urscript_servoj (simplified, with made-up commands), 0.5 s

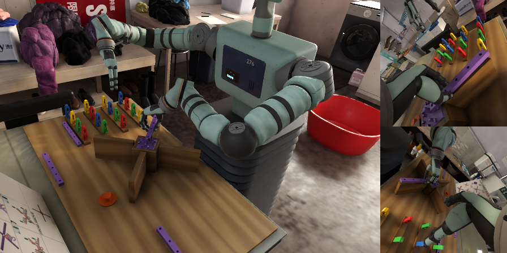R joints 23 73 3 109 135 -101 -9, 416 -335 227, 0 0 -100, 35 94 0, 81, tips 13 -10 103, 18 89 104, 3 90 105. L joints 78 20 -77 110 62 -83 88, 372 -135 121, 0 -5 -100, -69 72 -4, 11, tips 13 -27 104, 18 -51 105, 3 -51 106. Torso joints 245. Base. Camera 831 577 703, -56 -62 -55, -78 62 9
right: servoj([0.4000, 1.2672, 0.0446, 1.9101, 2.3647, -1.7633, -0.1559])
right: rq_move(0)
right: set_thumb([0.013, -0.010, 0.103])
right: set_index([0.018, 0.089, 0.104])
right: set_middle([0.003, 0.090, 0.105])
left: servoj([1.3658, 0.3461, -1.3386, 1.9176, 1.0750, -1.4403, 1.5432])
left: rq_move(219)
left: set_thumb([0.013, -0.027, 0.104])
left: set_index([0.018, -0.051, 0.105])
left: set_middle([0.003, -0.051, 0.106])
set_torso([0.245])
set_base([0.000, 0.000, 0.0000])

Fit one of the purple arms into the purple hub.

right: servoj([0.4009, 1.2664, 0.0434, 1.9093, 2.3639, -1.7633, -0.1559])
left: servoj([1.3834, 0.3306, -1.3690, 1.9087, 1.0650, -1.4607, 1.5629])
left: rq_move(255)
left: set_thumb([0.014, -0.038, 0.101])
left: set_index([0.018, -0.045, 0.103])
left: set_middle([0.003, -0.047, 0.103])
set_base([0.000, 0.000, -0.0003])
